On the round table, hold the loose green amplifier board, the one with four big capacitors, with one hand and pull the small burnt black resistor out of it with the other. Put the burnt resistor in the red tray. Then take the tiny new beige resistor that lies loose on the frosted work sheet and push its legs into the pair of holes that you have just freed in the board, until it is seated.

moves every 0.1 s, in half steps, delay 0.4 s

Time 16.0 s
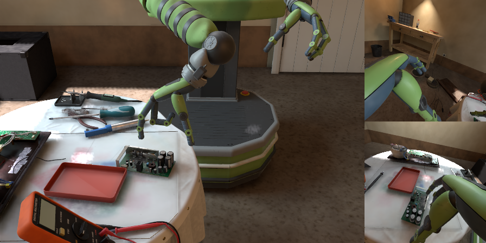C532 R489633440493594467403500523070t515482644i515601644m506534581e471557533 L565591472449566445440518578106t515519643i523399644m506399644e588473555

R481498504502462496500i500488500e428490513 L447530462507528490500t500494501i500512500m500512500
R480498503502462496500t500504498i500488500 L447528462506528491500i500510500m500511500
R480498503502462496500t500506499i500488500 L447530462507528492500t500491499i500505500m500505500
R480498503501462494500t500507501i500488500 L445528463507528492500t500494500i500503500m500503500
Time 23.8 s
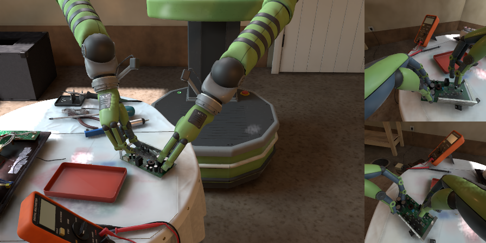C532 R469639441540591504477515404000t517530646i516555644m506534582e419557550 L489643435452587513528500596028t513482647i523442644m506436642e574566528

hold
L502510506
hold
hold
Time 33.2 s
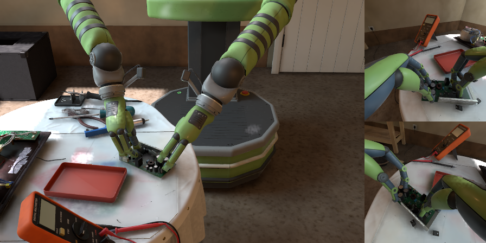C532 R470647446536593505480513403000t516531646i516549642m507534584e419556550 L489644435452587514527500596028t515482647i524443644m506436642e573567529

Rt500514499
Rt501518498i502487493
Rt499511499
Rt499506499m500499499
Rt499504499
Rt499504500
Rm500499498
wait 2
R501496502m500500499
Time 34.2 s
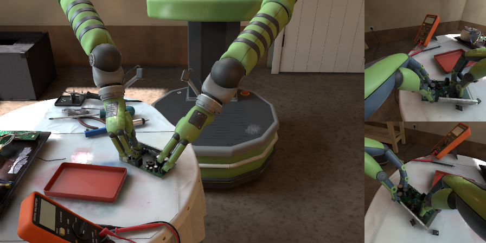C532 R470648446536593505479513403000t516531646i518545640m506534582e419557550 L489644435452587514527500596028t515482647i524443644m506436642e573567529

R501492502
hold
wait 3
R501482502e497500502
R501470502
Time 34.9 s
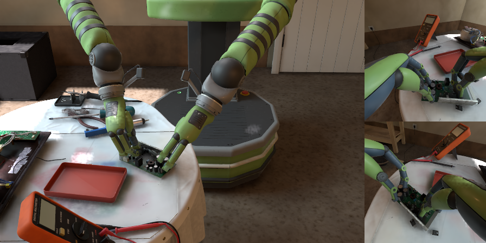C532 R470647446536593505479513403000t516531646i518544640m506534582e419556550 L489644435452587514527500596028t515482647i524443644m506436642e573567529

R501470502
hold
hold
hold
hold
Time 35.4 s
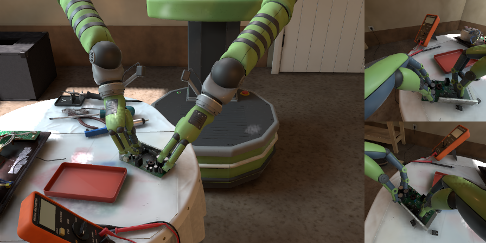C532 R470644446536593505479513403000t516531646i518544640m506534582e418555551 L489644435452587514527500596028t515482647i524443644m506436642e573567529

R503496500496484505500t499494500i498513504
R504496499494470509500t499493500i499514504
R506494498494460512500
R506494498492458513500i499505501
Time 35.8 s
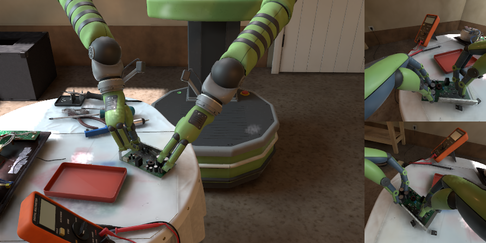C532 R470643446536593505479513403000t516531646i518544640m506534582e417555551 L489644435452587514527500596028t515482647i524443644m506436642e573567529

R507494500492456513500i498501500
R506496501492456513500
R506494501492456513500
R507494500492456513500e512526496 Lt501474499m501503499
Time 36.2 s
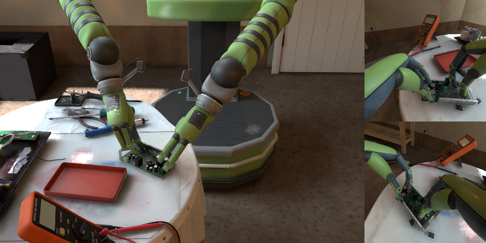C532 R470643446529595508498509400004t516527646i517557644m506533582e418556550 L489644435452587514527500596028t515482647i524443644m506436642e573567529

R508496501492456513500
R508498501494456512500
R506498501492456513500
R507502502493456515500
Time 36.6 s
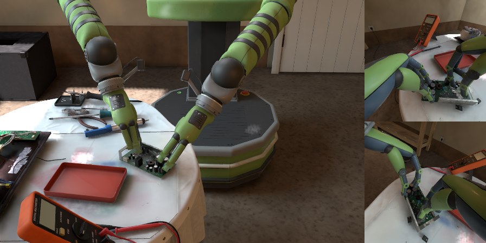C532 R471642446519598510523506403004t516527646i515558644m506533582e420558549 L489644435452587514527500596028t515482647i524443644m506436642e573567529

R506504501493456515500
R507506502493456515500
R508508501494458512500
R508508501494460512500t500497499
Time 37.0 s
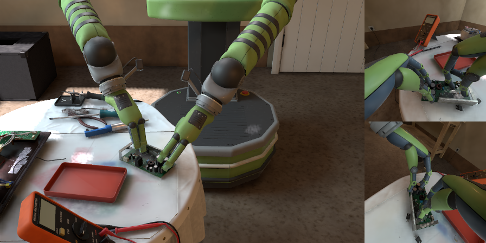C532 R471642446509599510546504412004t516527646i515558644m506533582e422562549 L489644435452587514527500596028t515483647i524443644m507436642e573567529

R504508502494466509500m500501500
R504506502494472509500t499497499e518518494
R504504502496482505500
hold
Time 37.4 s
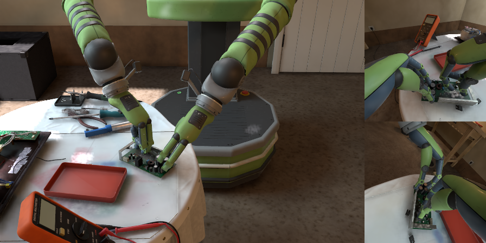C532 R472644446499600507567506426004t516527646i515558644m506533582e426564547 L489644435452587514527500596028t515483647i524443644m507436642e573567529

hold
hold
hold
R502500503502494503500
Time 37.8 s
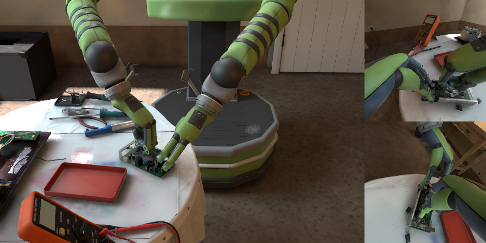C532 R472645446495600504575507434003t516528646i515558644m506534583e428566546 L489644435452587514527500596028t515483647i524443644m507436642e573566529

R505504504505488506500
R505508504505488506500
R502510503
R500508503
R501506502
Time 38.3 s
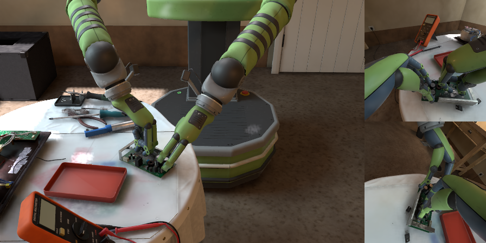C532 R472645446493600505577508437003t516528646i515558644m506534583e429566545 L489644435452587514527500596028t515483647i524443644m507436642e573567529

R500504500 Lt502474500m500503500
hold
hold
hold
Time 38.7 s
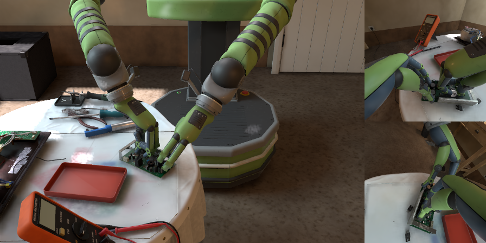C532 R472647446491599506579511439003t516528646i515558644m506534583e431567545 L489644435452587514527500596028t515483647i524443644m507436642e573567529

Rt499504498i500496500m500500499
hold
Rt499505499
Rt498501499i499500500
Rt499512499i501490496m500500496
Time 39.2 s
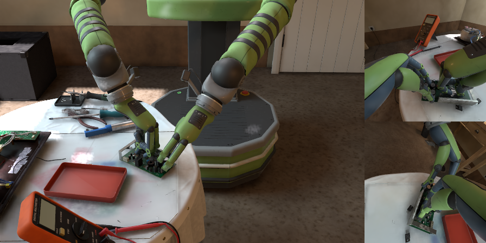C532 R472647446492599506579510439001t517529646i515556643m506534583e432567544 L489644435452587514527500596028t515482647i524443644m507436642e572567529

Rt500524497i503479490
Rt501532495i504474487m500500496
Rt501528496i503480490m501500496
Ri503479490
Rt499525496m500500496
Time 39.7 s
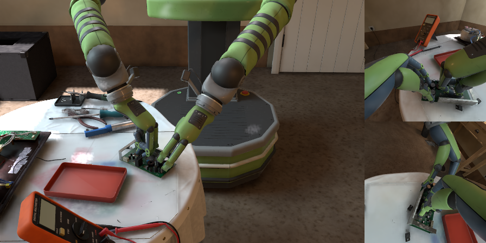C532 R472647446491599506579510439000t516534646i516551642m506534581e432567544 L490644435452587514527500596028t515482647i524443644m507436642e572567529

Rm500500496
R504508505t499518498i497484492m500500496
Rt500513499i496488494m500500496
Rt500515498i497490495m500500496
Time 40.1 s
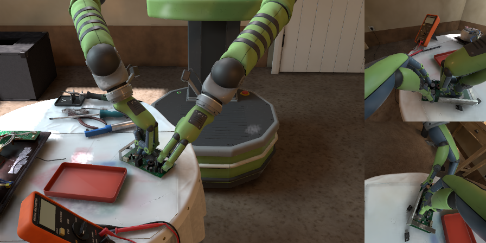C532 R472646445491599506579510439000t517536646i521550643m507535579e432566544 L490644435452587513527500596028t515482647i524443644m507436642e572567529

Rm500500497
R500508500500496500500t500510499i500495498m501500498
R500508500500494500500t500499501i500503501m500499501
R499508498500492500500t500491501i500509503m500500502
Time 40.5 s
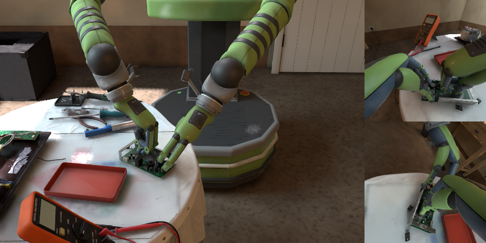C532 R472646446491599506579511439000t515535646i516547641m506535577e431566544 L490644435452587513527500596028t515482647i524443644m507436643e572567529

R497508500500492500500i499510503m500500502
R498508501t499493500i499513504m500500502
Ri498515505
Ri498516506
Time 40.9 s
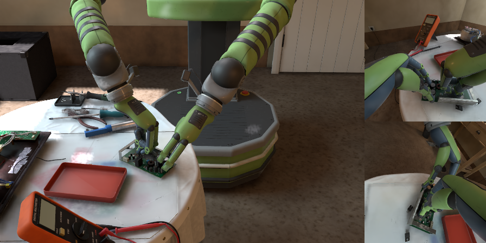C532 R472647446491599506581511442000t516532646i516547640m506534579e432567544 L490644435452587513527500596028t515482647i524443644m507436642e572567529

Ri497518506
Ri497519507
Ri497521507
R500504500i497522507
R502496499i497523507m500501501
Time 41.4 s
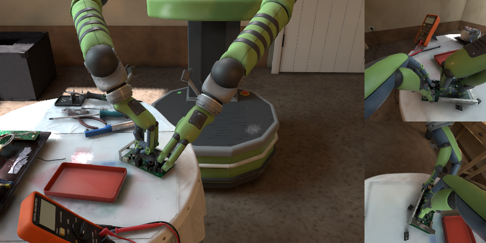C532 R472646446491599506582511444000t516527646i516549640m506533581e433567544 L490644435452587513527500596028t515482647i524443644m507436643e572567529

R502492499i497524507
R502490499t499498499i499503500
R501496502i500496499
R501502502i501489497 L500510507
R501508502i502490497
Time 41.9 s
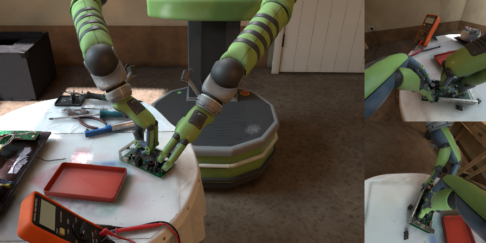C532 R472646446491599506582511444007t516527646i514565646m506533581e433567544 L490644435452587513527500596028t515482647i524443644m507436642e572567529

R500512500i501492498
R501510502
R501506502i500497500
Rt498496499
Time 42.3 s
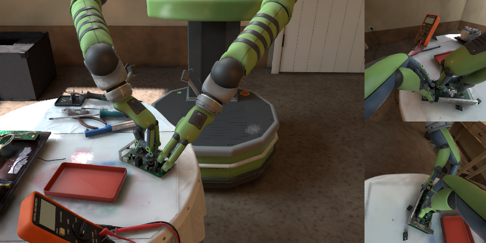C532 R472646446491599506582511444003t516529646i515561645m506533581e433567544 L490644435452587514527500596028t515482647i524443644m507436642e573567529

Rt498495499
Rt498494499i500499500
hold
R500502503t497493499
R498496504 Lt503475499
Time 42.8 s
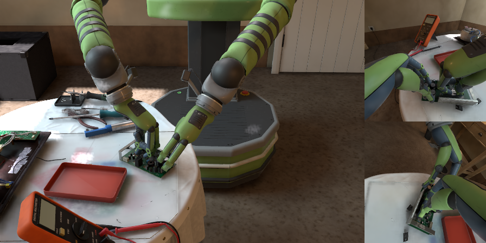C532 R472647445491599506582510443002t516528646i515556644m506533581e434567544 L490644435452587514527500596028t515482647i524443644m507436642e572567529

R496488505t497493499
R490482507t497493499
R490480510t498495499m500501501
R492486509t500498499
Rt500499499
R500496503m500501501
hold
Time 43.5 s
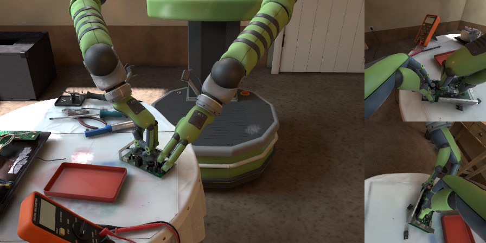C532 R471645446491599506582511444004t515526646i515556644m506533581e431566544 L490644435452587513527500596028t516483647i524443644m507436642e573567529

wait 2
Rt501512498i504508499
Rt502517498i504507499
Ri504508500
Ri505508501
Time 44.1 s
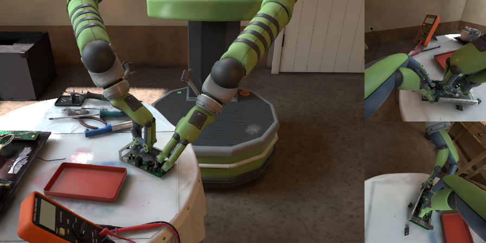C532 R470644447491599506582511444001t517529646i515556644m506533581e430565545 L490644435452587513527500596028t516483647i524443644m507436642e573567529

Rt500503501m501500499
hold
Rt499501501
hold
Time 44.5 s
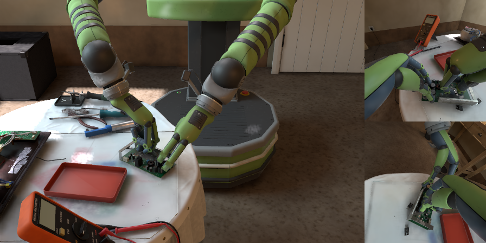C532 R470644447491599506582511444000t519545644i521566643m506534582e430565545 L490644435452587513527500596028t516483647i524443644m507436642e573567529

Rm500500499
hold
hold
Ri500508500
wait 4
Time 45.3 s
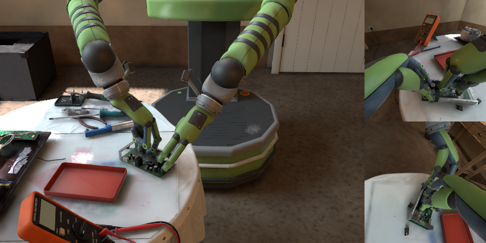C532 R470644447491599506582511444000t519547645i523571644m507534581e430565545 L490644435452587513527500596028t516483647i524443644m507436642e573567529

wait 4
R496498505496508498500
R489500508495516496500
R484502512495522494500e457506526
R484502512495522494500e461506524
R489506508496516495500e474510519
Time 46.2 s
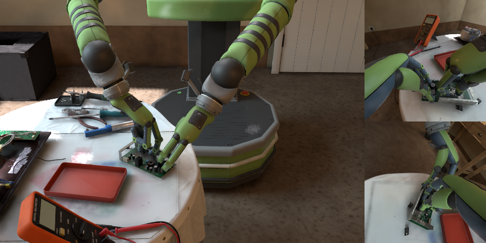C532 R470644447491599506581510443000t519547645i523578644m507533581e430565545 L490644435452587513527500596028t516483647i524443644m507436642e573567529

R495510504
R500514503
R501514502
hold
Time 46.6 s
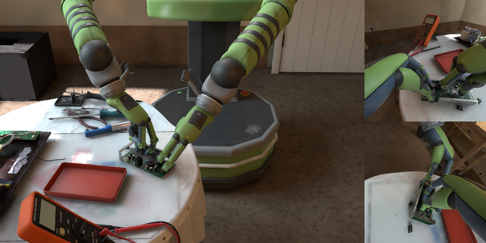C532 R468645448495600504574506433000t519547645i523578644m507533581e423566549 L490644435452587513527500596028t516483647i524443644m507436642e573567529

Rt500498500 Lm500504499
Rt499497500
Ri499501500
Rt499499500i499502500
